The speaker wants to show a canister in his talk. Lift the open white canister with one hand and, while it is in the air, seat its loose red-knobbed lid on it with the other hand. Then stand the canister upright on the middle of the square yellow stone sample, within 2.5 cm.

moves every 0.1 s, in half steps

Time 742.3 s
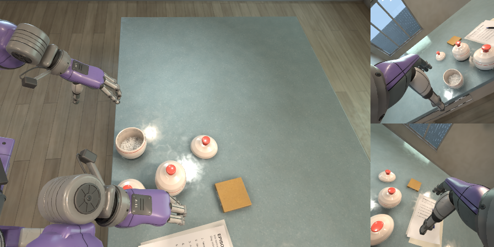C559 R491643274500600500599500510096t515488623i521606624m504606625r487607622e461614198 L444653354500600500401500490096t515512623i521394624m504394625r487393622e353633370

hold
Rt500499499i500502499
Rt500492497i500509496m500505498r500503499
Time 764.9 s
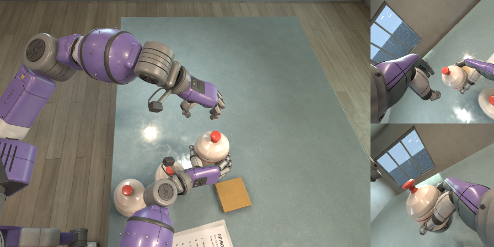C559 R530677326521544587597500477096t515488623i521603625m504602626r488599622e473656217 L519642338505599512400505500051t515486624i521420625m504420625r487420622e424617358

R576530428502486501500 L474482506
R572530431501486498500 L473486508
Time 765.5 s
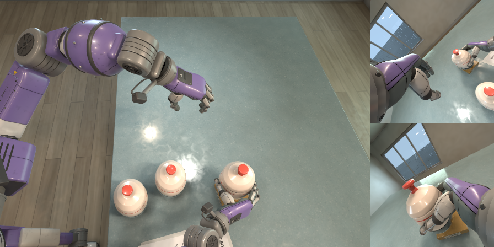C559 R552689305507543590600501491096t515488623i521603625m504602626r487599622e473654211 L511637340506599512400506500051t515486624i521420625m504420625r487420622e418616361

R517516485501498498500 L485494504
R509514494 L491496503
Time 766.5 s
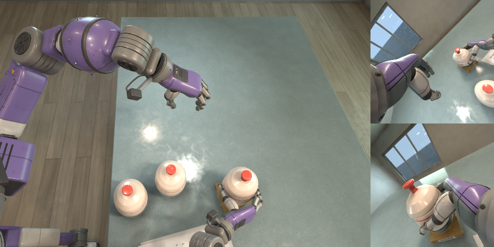C559 R555693303507543590600500492096t515488623i521603625m504602626r487599622e473654214 L509637341505599512400505500051t515486624i521420625m504420625r487420622e417616362

R498496499
hold
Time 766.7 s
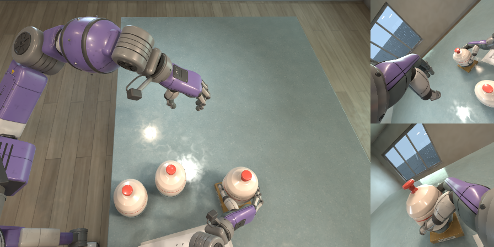C559 R554692303507543590600500492096t515488623i521603625m504602626r487599622e473654213 L509637341505599512400505500051t515486624i521420625m504420625r487420622e417616362

hold
R498498499
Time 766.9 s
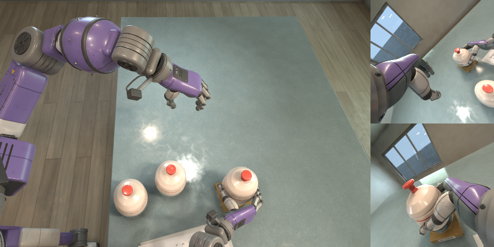C559 R554692303507543590600500492096t515488623i521603625m504602626r487599622e473654213 L509637341505599512400505500051t515486624i521420625m504420625r487420622e417616362

R498500499
R498502499
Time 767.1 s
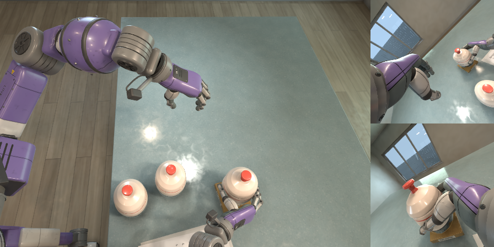C559 R554693303507543590600500492096t515488623i521603625m504602626r487599622e473655213 L509637341505599512400505500051t515486624i521420625m504420625r487420622e417616362

R499506497503498499500
R499508497
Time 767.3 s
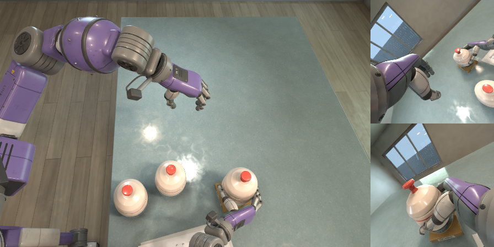C559 R554694303506542590600500493096t515488623i521603625m504602626r487599622e473655213 L509637341505599512400505500051t515486624i521420625m504420625r487420622e417616362

R499510497
R498508499
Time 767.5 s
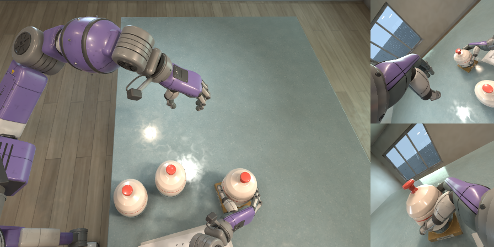C559 R554695303506542590600500493096t515488623i521603625m504602626r487599622e473656213 L509637341505599512400505500051t515486624i521420625m504420625r487420622e417616362

R499506497
R499506497
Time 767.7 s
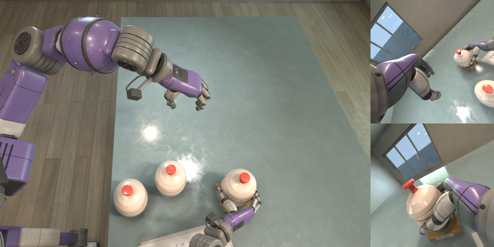C559 R554696303506542590600500493096t515488623i521603625m504602626r487599622e473657213 L509637341505599512400505500051t515486624i521420625m504420625r487420622e417616362

R501508498
R500510500503500499500
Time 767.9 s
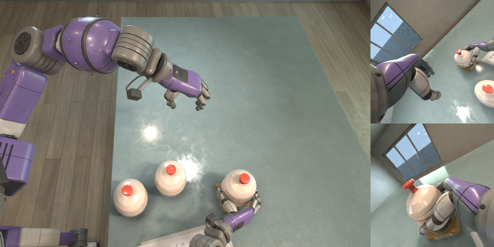C559 R554697302506542590600500493096t515488623i521603625m504602626r487599622e473658213 L509637341505599512400505500051t515486624i521420625m504420625r487420622e417616362

R500508500
R498508499
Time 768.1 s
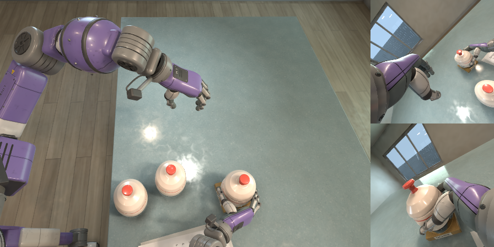C559 R555698303506541591600500493096t515488623i521603625m504602626r488599622e473660213 L509637341505599512400505500051t515486624i521420625m504420625r487420622e417616362

R498508499
R497510501
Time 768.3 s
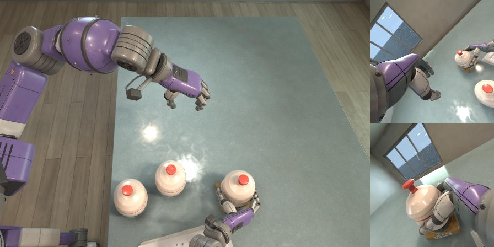C559 R554698303506541591600499493096t516487623i522603625m505602626r488598622e473661213 L508636341505599512400505500051t515486624i521420625m504420625r487420622e417616362

R500498500
hold
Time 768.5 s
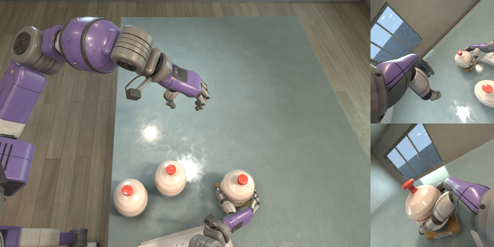C559 R554698303506541591600499493096t517487623i522603625m505602626r488598622e473661213 L508636341505599512400505500051t515486624i521420625m504420625r487420622e417616362

hold
hold
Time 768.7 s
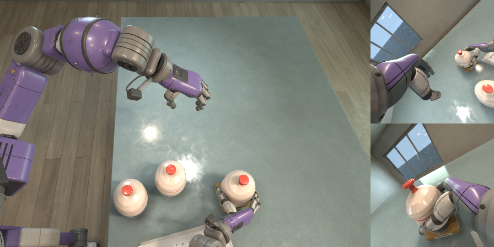C559 R554698303506541591600499493096t516487623i522603625m504602626r488598622e473661213 L509637341505599512400505500051t515486624i521420625m504420625r487420622e417616362

hold
hold
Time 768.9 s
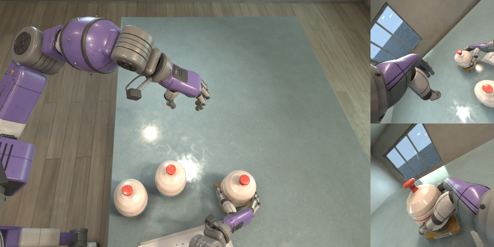C559 R554698303506541591600499493096t516487623i522603625m504602626r488598622e473661213 L508637341505599512400505500051t515486624i521420625m504420625r487420622e417616362

Rt500523504i498479504m501483501r500495501
Rt499507502i499493502m500494501r500498500
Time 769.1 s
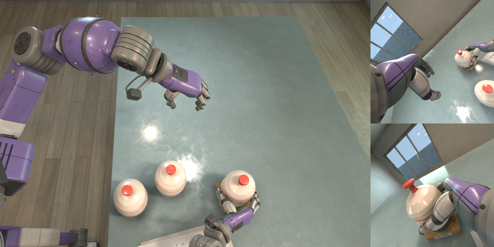C559 R554698303506541591600500493096t516486622i521603625m504602626r488598622e473661213 L508637341505599512400505500051t515486624i521420625m504420625r487420622e417616362

Rt500499500i500501500m500501500r500501500
Rm500502500r500502500
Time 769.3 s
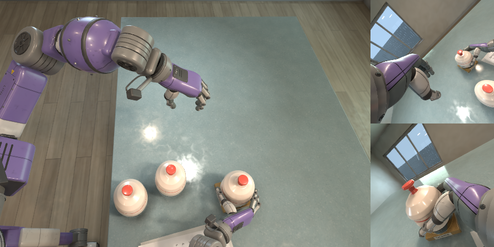C559 R554698302506541591600500493096t515483621i521604625m504603626r488599622e473661213 L508637341505599512400505500051t515486624i521420625m504420625r487420622e417616362

Rt501501501i500502500m500503500r500503500
Rt501501500i500502499m500503499r500503500
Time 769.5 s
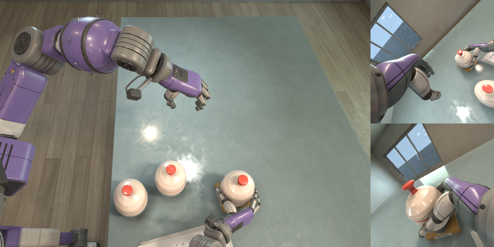C559 R554698302506541591600500493096t515483621i521607624m504605626r488600622e473660213 L508636341505599512400505500051t515486624i521420625m504420625r487420622e417616362

Rt501498499i500504498m500506497r500508499
R499502502t501495497i500509495m500511494r500513495
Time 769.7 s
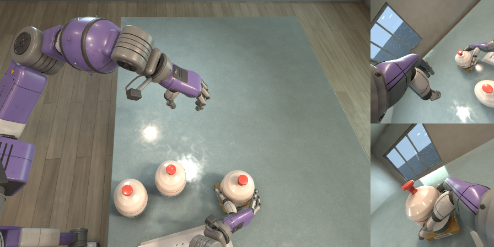C559 R554698302506541591600500493096t515480620i521607624m504608624r488605622e473660213 L508636341505599512400505500051t515486624i521420625m504420625r487420622e417616362

Rt501490493i500516489m500515490r500517491
Rt500489491i500519486m500512492r500512493
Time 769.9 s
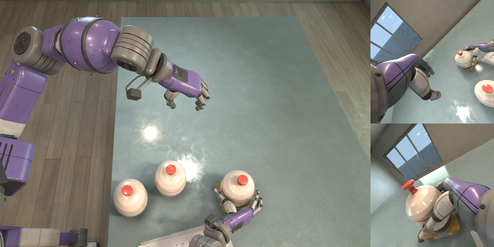C559 R554698303506541591600500493096t516474616i521617619m504617618r488616616e473661213 L508636341505599512400505500051t515486624i521420625m504420625r487420622e417616362

Rt502493494i500512490m500506496r500509494
Rt501499499i500501498
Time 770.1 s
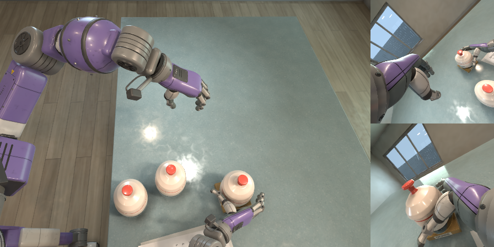C559 R554698303506541591600500493096t516469612i521624612m504621616r488619614e473661213 L508637341505599512400505500051t515486624i521420625m504420625r487420622e417616362

Rt498503502i500496503
Rt498502501
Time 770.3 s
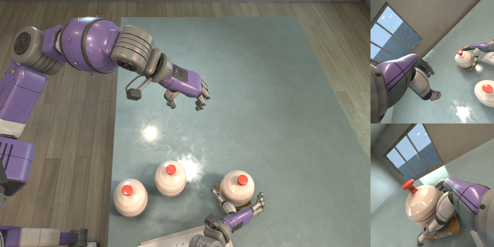C559 R554698303506541591600500493096t517471613i521622613m504621616r488622612e473661213 L508637341505599512400505500051t515486624i521420625m504420625r487420622e417616362

Rt498502501
hold
Rt500497498i500505497m500505496r500504497
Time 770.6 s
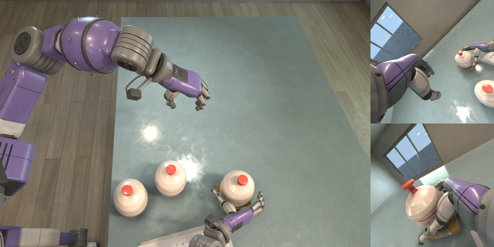C559 R554698303506541591600500493096t515473614i521621615m504621616r488622612e473661213 L508636341505599512400505500051t515486624i521420625m504420625r487420622e417616362

R501498496t500491492i500509492m500509492r500509492
R501494488r500508493
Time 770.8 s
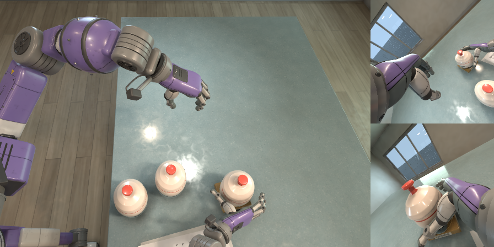C559 R554698302506541591600500493096t515467610i521627610m504627611r488628607e473661213 L508637341505599512400505500051t515486624i521420625m504420625r487420622e417616362

R499490477
R498486464
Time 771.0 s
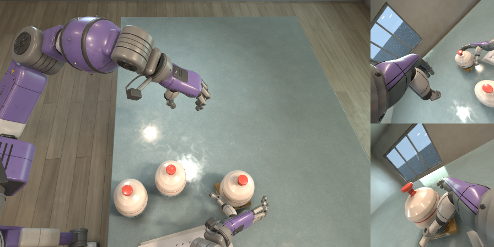C559 R554697300506541591600500493096t515464606i521629607m504630608r487630605e473660210 L508637341505599512400505500051t515486624i521420625m504420625r487420622e417616362

R496480453
R496468446
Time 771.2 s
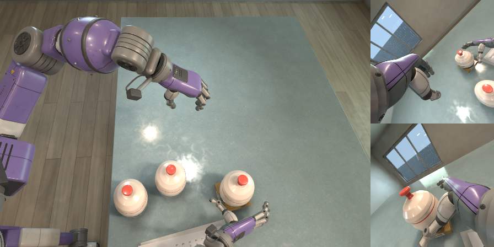C559 R554694294507541591600500493096t515464606i521629607m504630608r487631604e473659205 L508637341505599512400505500051t515486624i521420625m504420625r487420622e417616362

R495456443
R494450445
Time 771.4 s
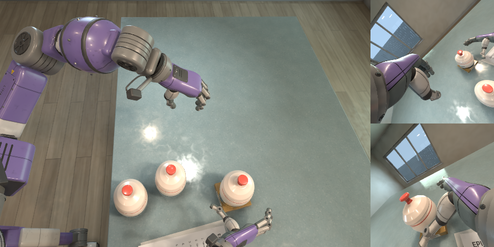C559 R554690289507541591600499493096t515464606i521629607m504630608r487631604e473656199 L508636341505599512400505500051t515486624i521420625m504420625r487420622e417616362

R496448453
R495454465
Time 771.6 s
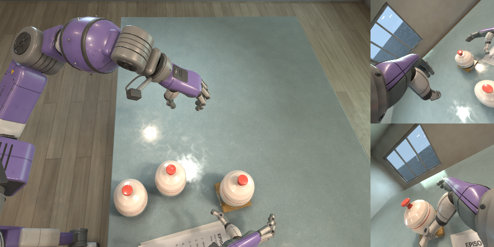C559 R553684284507541591600500493096t515464606i521629607m504630608r487631604e472650194 L508636341505599512400505500051t515486624i521420625m504420625r487420622e417616362

R498466479
R497482486
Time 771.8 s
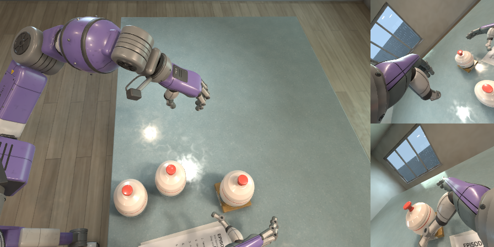C559 R553682282507541591600500493096t515464606i521629607m504630608r487631604e471645192 L508636341505599512400505500051t515486624i521420625m504420625r487420622e417616362

R499492494
R499496497
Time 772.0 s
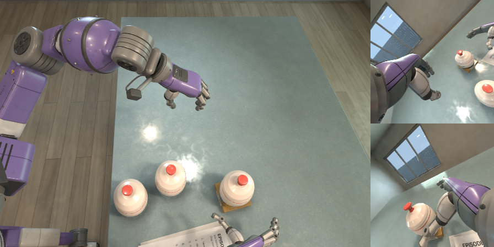C559 R553681281506541591600500493096t515464606i521629607m504630608r487631604e471644192 L508637341505599512400505500051t515486624i521420625m504420625r487420622e417616362

hold
hold
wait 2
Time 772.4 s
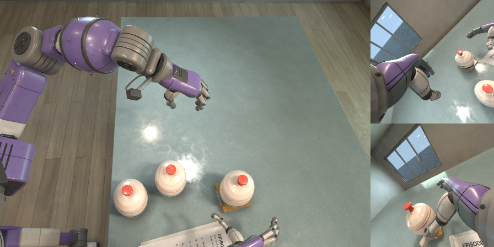C559 R553681281506541591600500493096t515464606i521629607m504630608r487631604e471643192 L508636341505599512400505500051t515486624i521420625m504420625r487420622e417616362

R502500501
hold
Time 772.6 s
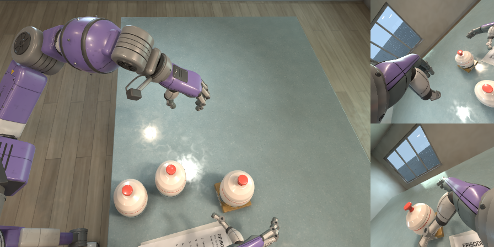C559 R553681282506541591600500493096t515464606i521629607m504630608r487631604e471643192 L508636341505599512400505500051t515486624i521420625m504420625r487420622e417616362

hold
hold
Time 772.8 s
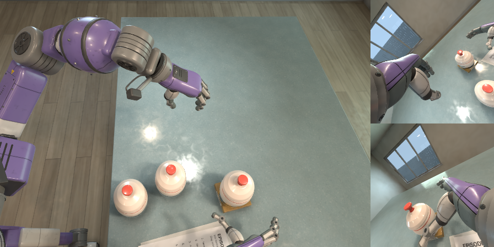C559 R553681282506541591600500493096t515464606i521629607m504630608r487631604e471643192 L508636341505599512400505500051t515486624i521420625m504420625r487420622e417616362

hold
hold
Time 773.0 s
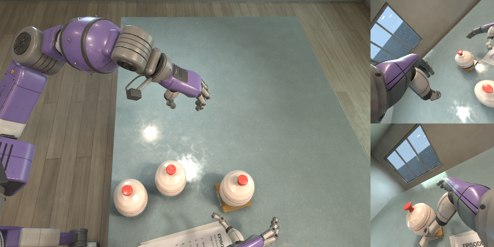C559 R553681282506541591600500493096t515464606i521629607m504630608r487631604e471643192 L508636341505599512400505500051t515486624i521420625m504420625r487420622e417616362

hold
hold
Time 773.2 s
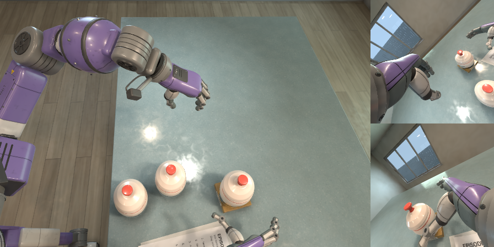C559 R553681282506541591600500493096t515464606i521629607m504630608r487631604e471643192 L508636341505599512400505500051t515486624i521420625m504420625r487420622e417616362

hold
hold
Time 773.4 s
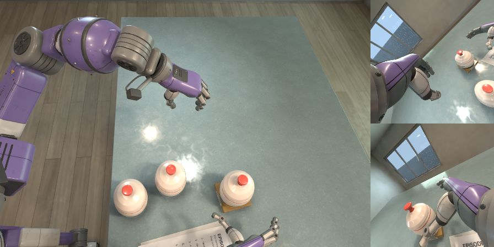C559 R553681282506541591600500493096t515464606i521629607m504630608r487631604e471643192 L508636341505599512400505500051t515486624i521420625m504420625r487420622e417616362

done
